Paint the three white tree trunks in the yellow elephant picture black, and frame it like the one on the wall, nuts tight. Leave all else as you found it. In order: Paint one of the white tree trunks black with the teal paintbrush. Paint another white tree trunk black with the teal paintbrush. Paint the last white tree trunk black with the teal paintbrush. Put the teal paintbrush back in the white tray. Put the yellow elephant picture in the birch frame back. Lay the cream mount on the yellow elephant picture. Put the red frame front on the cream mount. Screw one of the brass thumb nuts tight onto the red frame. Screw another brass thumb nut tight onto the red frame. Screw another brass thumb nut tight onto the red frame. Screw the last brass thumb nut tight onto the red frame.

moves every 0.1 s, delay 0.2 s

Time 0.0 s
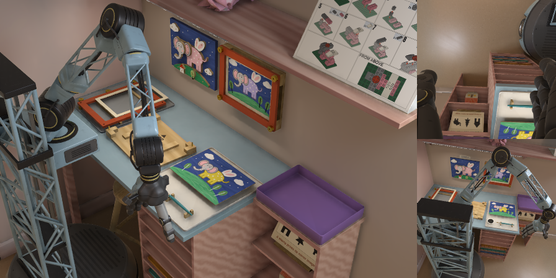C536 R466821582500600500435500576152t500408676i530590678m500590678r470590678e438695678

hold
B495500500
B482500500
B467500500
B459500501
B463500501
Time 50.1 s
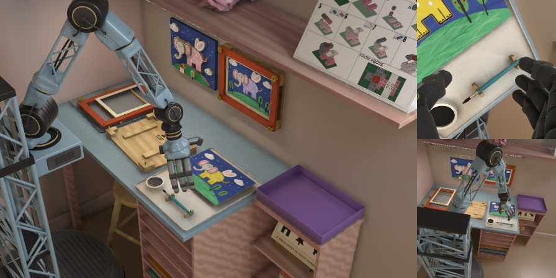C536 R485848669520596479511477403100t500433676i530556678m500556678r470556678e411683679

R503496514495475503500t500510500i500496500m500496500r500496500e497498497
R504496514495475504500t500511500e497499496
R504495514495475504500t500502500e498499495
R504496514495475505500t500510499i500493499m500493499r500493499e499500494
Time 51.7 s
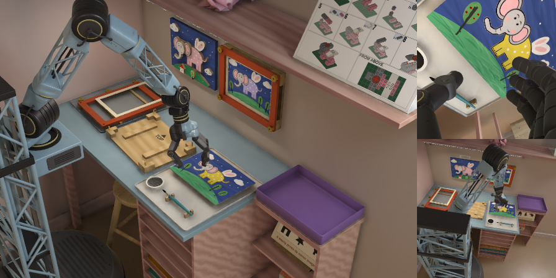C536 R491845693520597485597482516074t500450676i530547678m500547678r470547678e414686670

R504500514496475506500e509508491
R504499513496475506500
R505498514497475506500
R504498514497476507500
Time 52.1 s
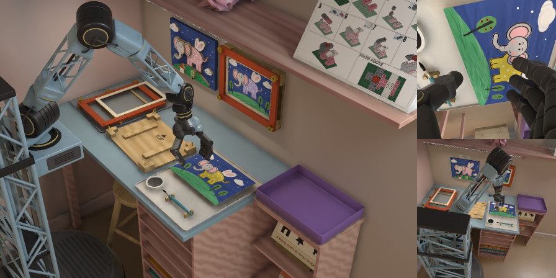C536 R492845700518597485585493552074t500450675i530547678m500548678r470547678e418690665

R504498514497475506500
R504497514497475506500e509511489
R504497514498475506500e510512488
R504497513498475506500e510511489
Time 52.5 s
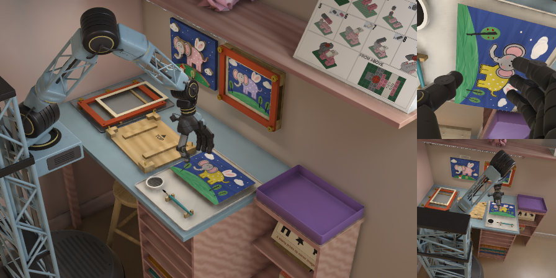C536 R494844706514598486559503580074t500450675i530548678m500548678r470547678e422694662

R503498513498475506500e510511490
R502500513499475505500e510512491
R501502512499475505500e510512490
R500505510500474505500
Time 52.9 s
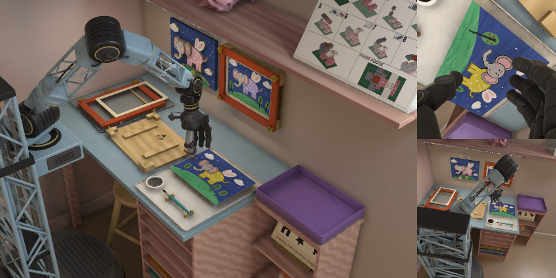C536 R495843712511599487525510596074t500450675i530548678m500548678r470547678e426699657

R499507509500474505500
R497510508501475504500
R496512508502475504500e510517485
R495514507502475504500e511521482
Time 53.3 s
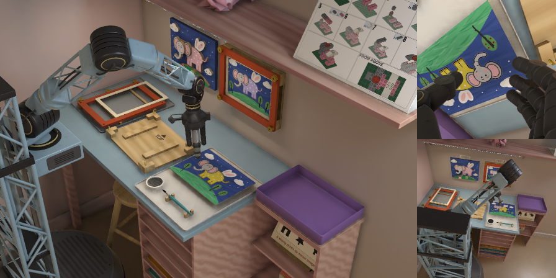C536 R495845716508599490485511598074t500450675i530548678m500548678r470547678e431705653

R496515506502475504500
R495515507503474504500
R495514506503476504500
R497509503502485502500
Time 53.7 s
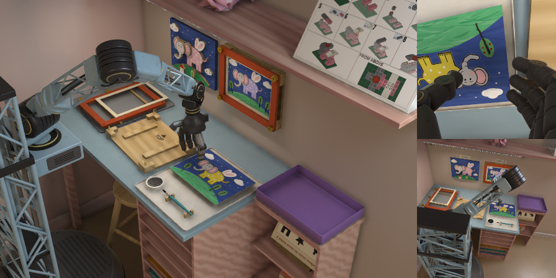C536 R493851719504600495449506586074t500450675i530548678m500548678r470547678e436713647

hold
hold
hold
R500507499
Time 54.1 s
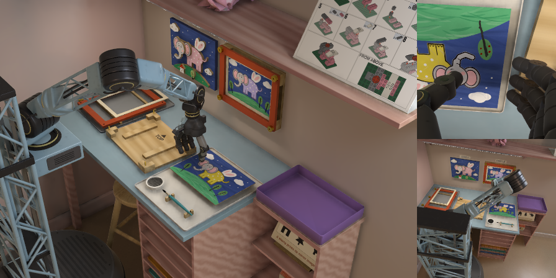C536 R491854721502600498434503575074t500450675i530548678m500548678r470547678e439718643

R500514499500500501500e507511497
R501516499501500501500
R501514499501501501500
R500511500
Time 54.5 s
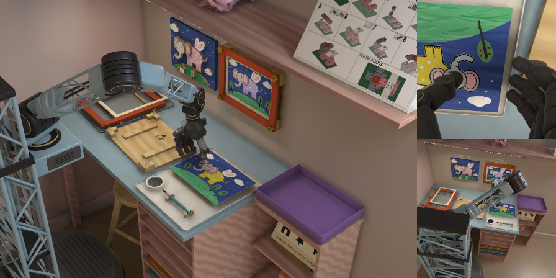C536 R492858721502600498434502575074t500450675i530548678m500548678r470547678e440720643

R500509501
R500509500
R499508500
R499505500
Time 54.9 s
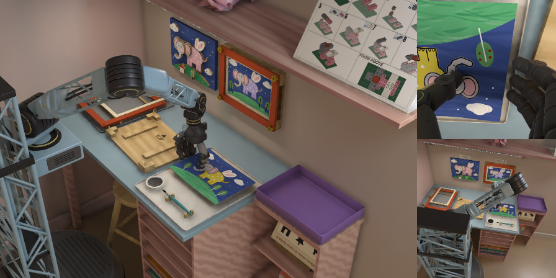C536 R492863720501600499435501576074t500450675i530548678m500548678r470547678e442724642

Rt500500501
hold
hold
R500502499t500503500i500497500m500497500r500497500
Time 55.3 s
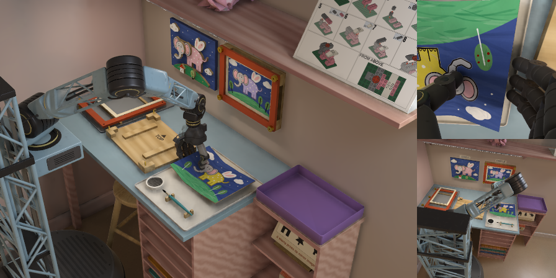C536 R492864720502600499434502575074t500450675i530548678m500548678r470547678e443724643

R501502499500500500500t500507500i500493500m500493500r500493500
R501502499499500499500t500510500i500490500m500490500r500490500
R499501501498500498500t500512500i500489500m500489500r500489500
R498499502496500497500t500512500i500489500m500489500r500489500
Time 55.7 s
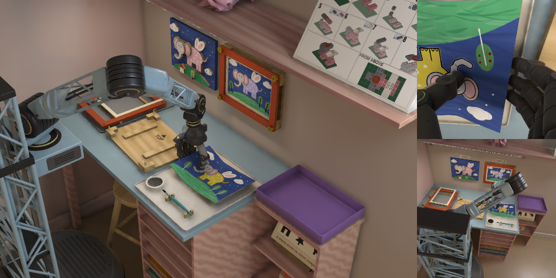C536 R492864720502600498434503575067t500453676i530543678m500543678r470543678e443724643

R497496503495500497500t500512500i500495500m500495500r500495500
R497495504495500496500t500505500i500495500m500501500r500501500e499489515
R497494503494500495500t500506500i500501500m500502500r500502500e498488517
R497493504493500494500t500510497i500495499m500494499r500494499
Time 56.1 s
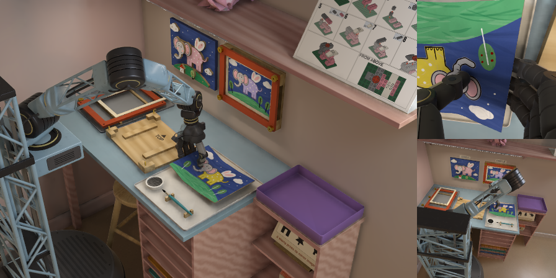C536 R492863720507599492435511575047t500463676i530533678m500533678r470533678e443720649

R497493504493500495500t500519494i500490497m500488497r500488497
R498496503496500497500t500521493i500487497m500486497r500486497
Rt500512496i500493498m500493498r500493498
Rt500505500i500495500m500495500r500495500
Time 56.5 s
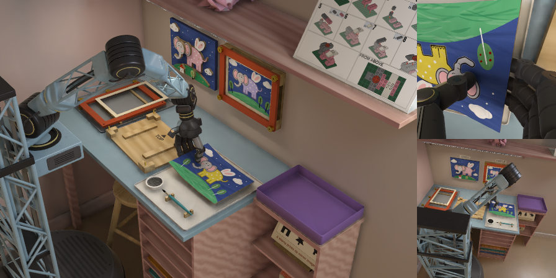C536 R491861722515597483436523573029t500475673i530527676m500527676r470527676e441715658

R500499500500500500500t500498502i500498501m500498501r500498501
R500499500499500499500t500497502i500499501m500499501r500499501
R500498499494500495500t500500499i500501500m500501500r500501500
R500496499488500491500i500501499m500501499r500501499
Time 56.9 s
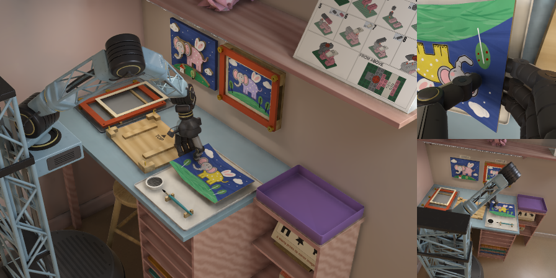C536 R491861722516597482436524573019t500480672i530522677m500522676r470522677e441714659

R499494501486500489500i500502499m500502499r500502499e502491540
R499495501485500488500t500499499e505496539
R499496501485500488500i500502500m500502500r500502500
R499496502485500488500t500491502i500506501m500506501r500506501
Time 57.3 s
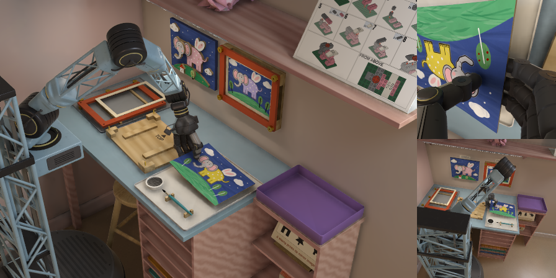C536 R491859721529590467441543568020t500481671i530523676m500524676r470524676e441710671

R499496503485500488500i500506501
R498497502486500489500
R499499502491500493500t500494502i500503501m500503501r500503501
R499499501496500497500t500494502i500502501e504505508
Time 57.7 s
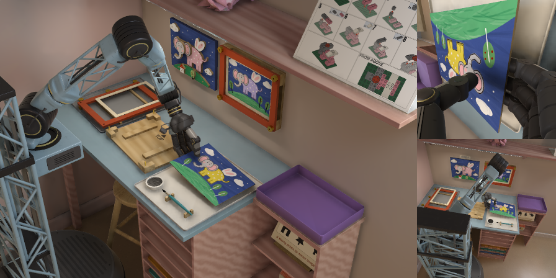C536 R491857721544575450451566557032t500474673i530529677m500529676r470529677e444711687

Ri500502501m500502501r500502501
hold
hold
R499499501498500498500t500498501i500500501
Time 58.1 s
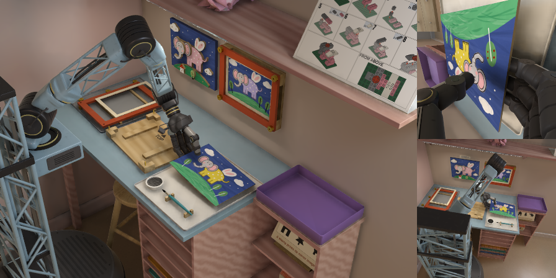C536 R491857721547570446454571553040t500468674i530531678m500531678r470531678e445713693

R499498502496500496500t500502501i500496500m500496500r500496500
R498498503495499496500i500495500
R498498503495499496500t500503501i500495500m500496500r500496500
R498498502495500496500t500504500i500495500m500496500r500496500
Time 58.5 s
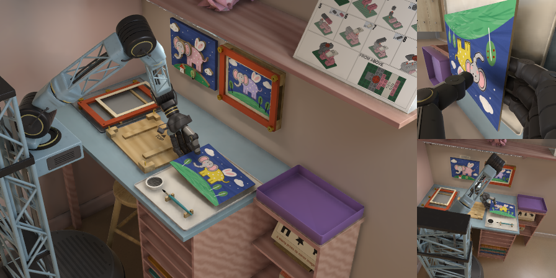C536 R491856722549566444457575550039t500468675i530530678m500530678r470530678e446714696

R498498502495501496500t500504500i500495500m500496500r500496500
R498499502495500496500t500505500i500495500m500496500r500496500
R498499502495500496500t500504500i500495500m500496500r500496500
R498499502494500496500t500504500i500495500m500496500r500496500
